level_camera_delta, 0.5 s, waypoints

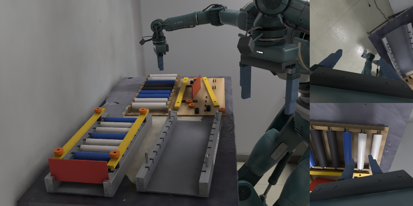R 0 489 1857, 1 100 0, -13 0 99, 41. L 218 280 741, 1 100 0, -52 0 85, 110. Base. Camera 590, -2 35 94, 100 6 0

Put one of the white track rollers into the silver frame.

R494527551501532500500 L500500500 B500500500
